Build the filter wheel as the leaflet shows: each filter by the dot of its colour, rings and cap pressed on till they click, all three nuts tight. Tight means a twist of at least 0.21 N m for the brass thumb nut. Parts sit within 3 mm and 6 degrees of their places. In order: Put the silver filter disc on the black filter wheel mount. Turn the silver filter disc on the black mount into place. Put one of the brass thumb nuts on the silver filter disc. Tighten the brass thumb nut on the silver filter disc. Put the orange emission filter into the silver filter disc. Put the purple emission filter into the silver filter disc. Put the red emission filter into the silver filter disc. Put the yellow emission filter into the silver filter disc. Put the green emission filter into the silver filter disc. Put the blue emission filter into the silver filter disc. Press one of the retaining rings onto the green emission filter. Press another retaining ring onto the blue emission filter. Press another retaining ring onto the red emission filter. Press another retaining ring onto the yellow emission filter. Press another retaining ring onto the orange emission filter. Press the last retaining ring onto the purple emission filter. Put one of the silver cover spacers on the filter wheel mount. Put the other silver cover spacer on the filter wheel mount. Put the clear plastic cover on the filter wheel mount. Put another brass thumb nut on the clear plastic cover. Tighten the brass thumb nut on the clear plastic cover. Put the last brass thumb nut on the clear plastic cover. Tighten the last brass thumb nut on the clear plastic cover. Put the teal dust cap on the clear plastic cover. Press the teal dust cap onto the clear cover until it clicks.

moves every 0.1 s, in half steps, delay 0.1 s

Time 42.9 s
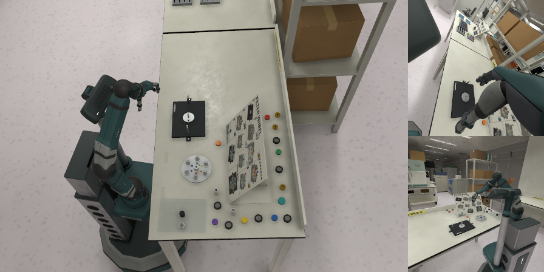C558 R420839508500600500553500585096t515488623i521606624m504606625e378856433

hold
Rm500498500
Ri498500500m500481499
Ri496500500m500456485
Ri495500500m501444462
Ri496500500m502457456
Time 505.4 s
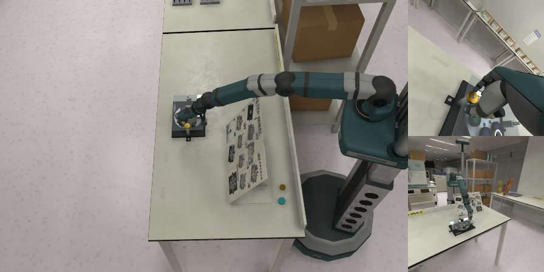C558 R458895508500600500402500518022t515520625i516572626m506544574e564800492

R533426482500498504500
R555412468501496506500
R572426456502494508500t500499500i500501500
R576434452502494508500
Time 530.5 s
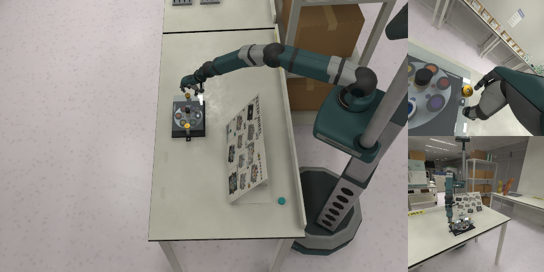C558 R460894558500600500408500539032t515515624i515579626m507543574e555791521

hold
hold
R488500465500494500500
R481500435500490500500
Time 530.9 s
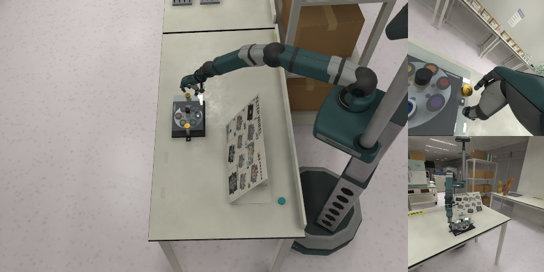C558 R460894558500600500408500539032t515515624i515579626m507543574e555791521

R509500441500492500500
R542500468
R534500495
R504500512500502500500
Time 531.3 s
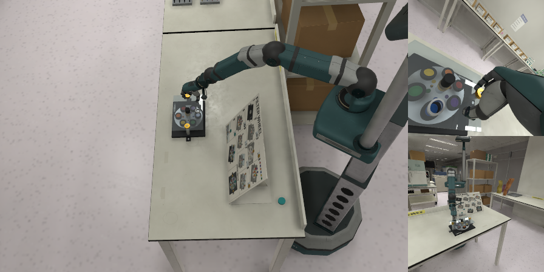C558 R463894547500600501406500535033t515515624i516582626m507543574e554785517

R491502521i499496499
R495500528500504500500
R503500530i498498499
R509500529499506498500
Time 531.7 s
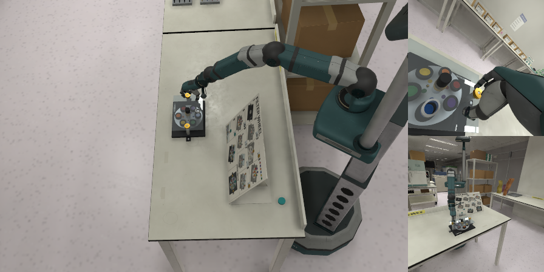C558 R462894551500600501407500536034t515515624i516583625m507543574e554786519

R515500524
R521500518500504500500i499493500
R526500511i499492500
R522500506500502500500i500492500
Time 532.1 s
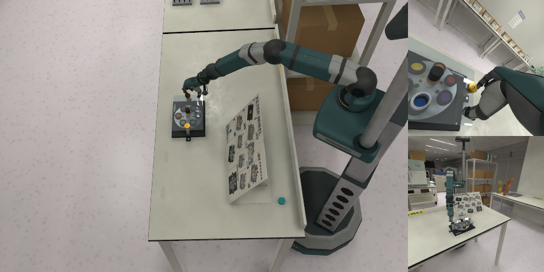C558 R465894555500600501408500538033t515515624i514583625m507543574e555785520

R492502514i501492500
R457500517
R448502485500496500500i501502500
R467502447500490500500i501504500
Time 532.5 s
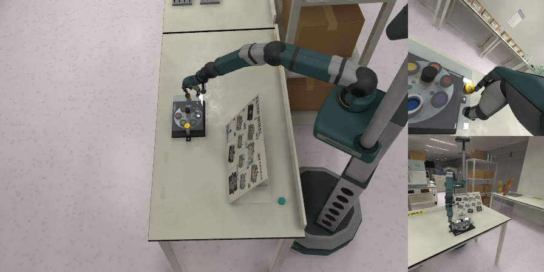C558 R461894557500600500408500538030t515515624i514575625m507543574e555788521

R511500444
R544498467
R531498494i500501500
R502500512500502500500
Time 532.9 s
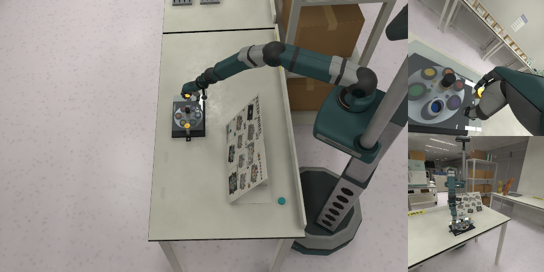C558 R463894547500600501406500534032t515515624i516580625m507543574e554785517

R490502524499504498500
R496500530i498500500
R503500530500504500500
R511500528500506500500
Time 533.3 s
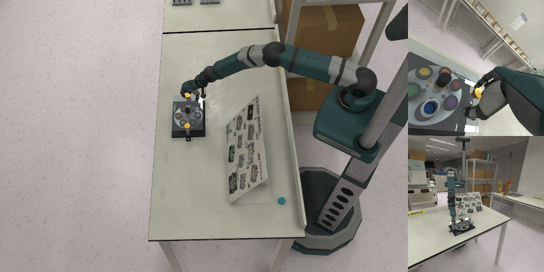C558 R462894551501600501407500536034t515515624i516583625m507543574e554787519

R515500524i498495500
R518500517500504500500i499493500
R524500510
R523500505500502500500i500492500
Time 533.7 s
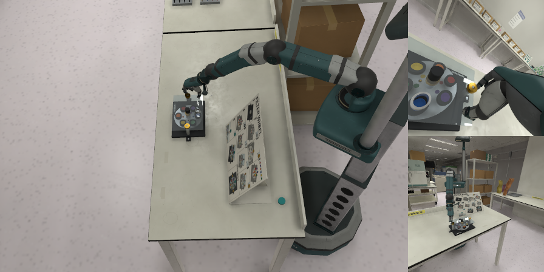C558 R464894555500600501408500538033t515515624i514582625m507543574e555786520

R492500514500502500500i501494500
R457500517
R448502485500496500500i501500500
R467502447500490500500i501503500
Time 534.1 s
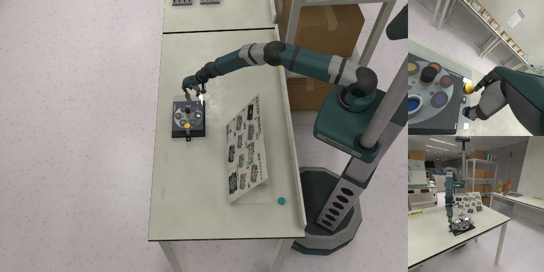C558 R461894557500600500408500539030t515515624i514575625m507543574e555788521

R511500444i501504500
R544498467i500503500
R533498494
R502500512
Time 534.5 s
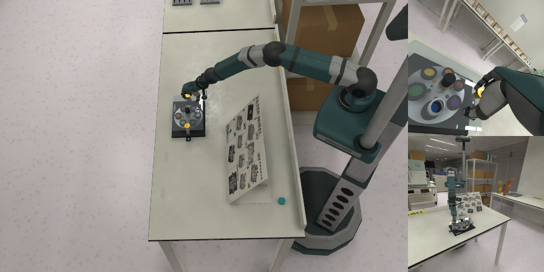C558 R463894547500600501406500535033t515515624i516582626m507543574e554785517

R490502524499502498500i499496500
R495500528500504500500
R505500529500504500500
R511500528500504500500i498497499
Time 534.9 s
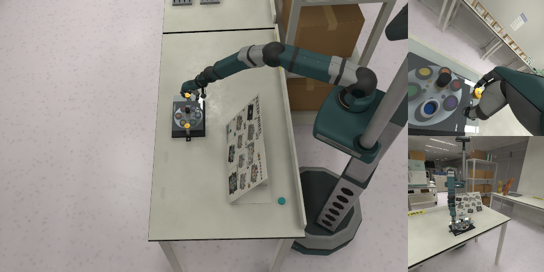C558 R462894550500600501407500536033t515515624i516582626m507543574e554786518

R515500524500504500500i498494499
R519500519500504500500
R524500510500504500500i500492499
R522500506i501492499
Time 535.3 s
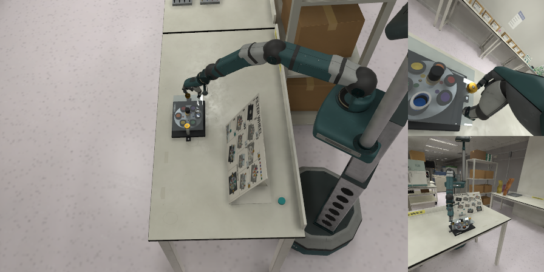C558 R465895555500600501408500538032t515515624i514581625m507543574e555784521

R492500514500502500500i501494500
R457500517
R450502484499496498500i501501501
R467502447500490500500i501504500
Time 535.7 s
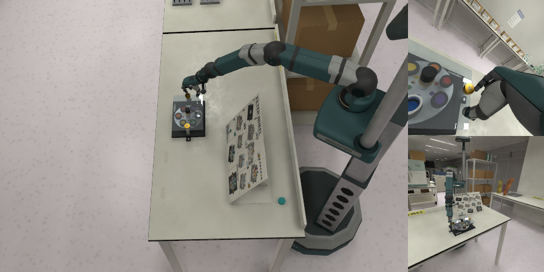C558 R461895557500600500408500539030t515515624i515575625m507543574e555789521

R509498445i500504500
R544496467i500503500
R533498494
R502502512499502498500
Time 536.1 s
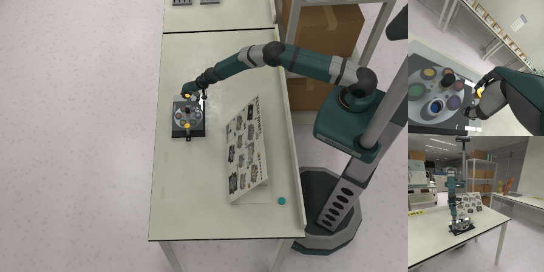C558 R463894547500600501406499535033t515515624i516583625m507543574e554785517

R492502523i499496500
R495500528500504500500i499497500
R503500530500504500500i498497500
R511502528500504500500
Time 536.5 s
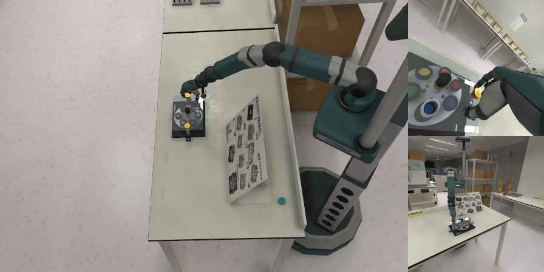C558 R461894551500600501407500536033t515515624i516582626m507543574e554786518

R517502523500504500500
R520500516500504500500i499493500
R525500509i500492500
R522500506499502498500i500492500
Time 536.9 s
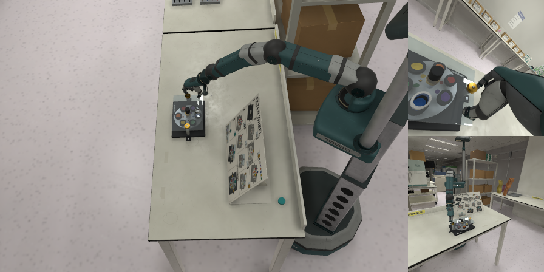C558 R464894555500600501408500538033t515515624i514582625m507543574e555785520

R492500514499502498500i501492499
R457500517
R450502484500496500500i501500500
R467502447501490502500i501504500
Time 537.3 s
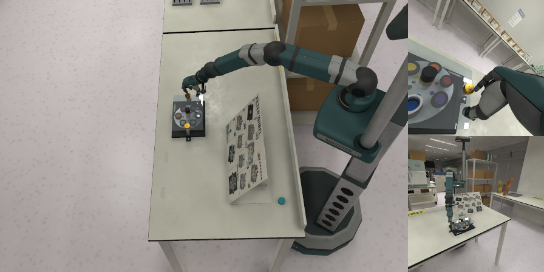C558 R461895557501600500408501539029t515515624i515574625m507543574e555789521

R509498445501492502500i500505501
R544496467
R533498494
R502502512499502498500
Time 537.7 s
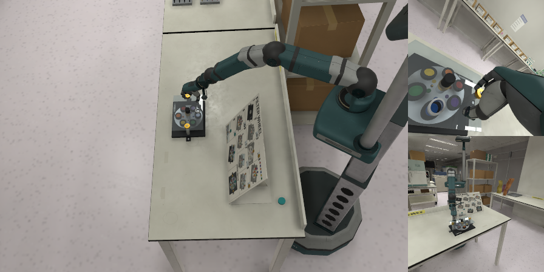C558 R463894547500600501406499534033t515515624i515582626m507543574e554785517

R492502523499504498500i499496499
R496500530
R503500530500504500500
R509502529500504500500i498496500
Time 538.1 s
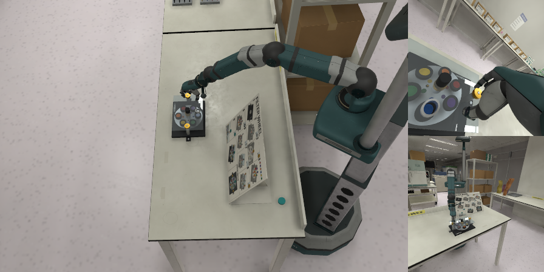C558 R462894551500600501407500536033t515515624i516582625m507543574e554786518

R517502523500504500500
R520500516500504500500i499493500
R524500510i500492500
R522500506500502500500i501492499
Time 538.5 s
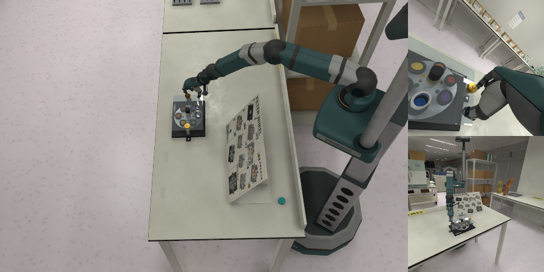C558 R464894555500600501408500538033t515515624i514582625m507543574e555785520

R492500514499502498500i502492499
R461500524
R463502520i501502501
Ri500504501
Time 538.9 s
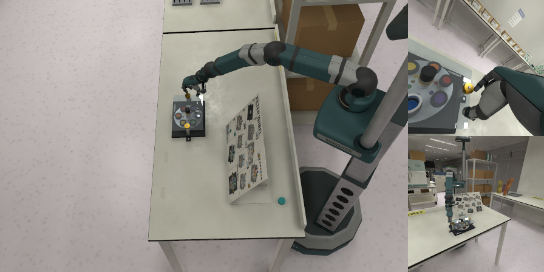C558 R461895558501600500408501539030t515515624i515575625m507543574e555791521

Ri500504501
hold
R497500495
R485500465501494502500i500501500
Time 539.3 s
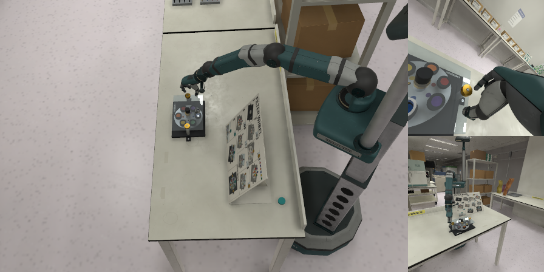C558 R461895558501600500408501539031t515515624i515578626m507543574e555791521

R482500437501490502500
R510500442
R542500468
R534498495
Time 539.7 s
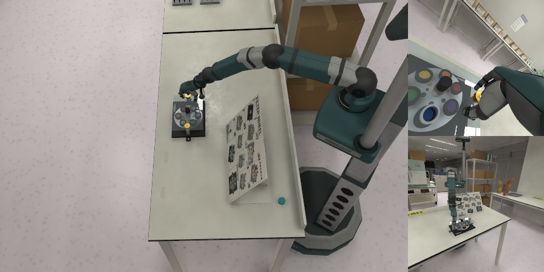C558 R461895548500600501406500535032t515515624i515579626m507543574e553788518

R504500512499502498500
R491502521i499495499
R495500528500504500500i498496499
R503500530500504500500
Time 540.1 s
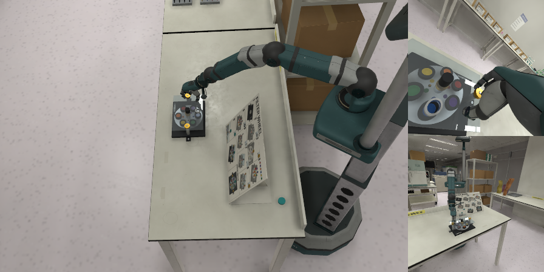C558 R462895549500600501406500535032t515515624i517581625m507543574e554786518

R510500527500504500500i498496500
R517500523500504500500i498494500
R521500518500504500500i499492500
R524500510
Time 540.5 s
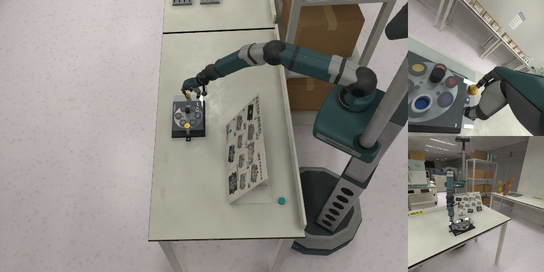C558 R464895554500600501407500538034t515515624i514583625m507543574e555785520

R522500506499504498500i501492500
R492502514i501492500
R459500517500500500500
R450502484500494500500i501500500
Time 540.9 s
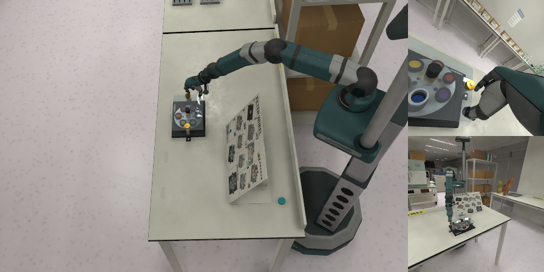C558 R464895556500600500408500539030t515515624i514575625m507543574e555785521

R466500446500490500500i501504500
R509498445i501505500
R544498467
R533500494i500502500
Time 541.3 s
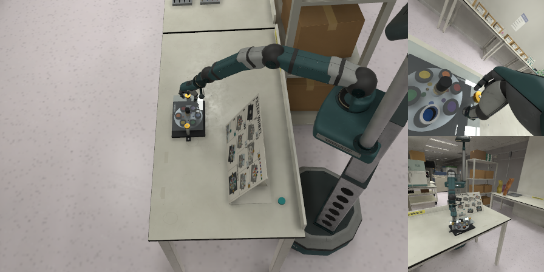C558 R461895548500600501406500535031t515515624i515578625m507543574e553788518

R502500512500502500500
R490502524
R495500528500504500500i498499500
R503500530
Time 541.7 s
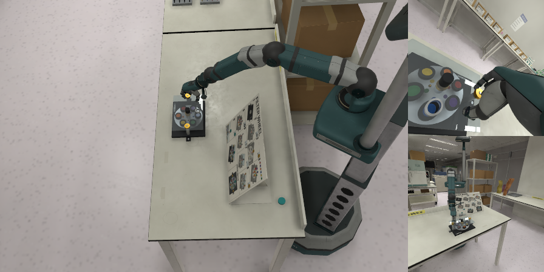C558 R462895550500600501406500535033t515515624i517581626m507543574e554786518

R509500529500504500500i497497500
R515500524500504500500
R520500516500504500500i499493499
R525500509500504500500
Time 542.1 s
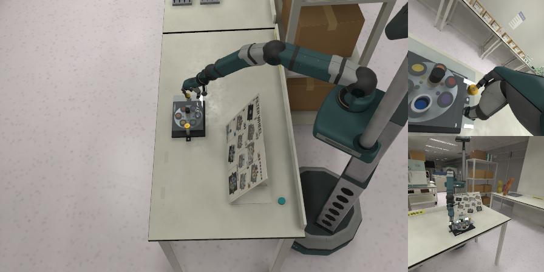C558 R464895554500600501407500538034t515515624i514583625m507543574e555785520

R522500506i501492499
R492500515499502498500i501493500
R461500524i501495500
R462502518i501500500
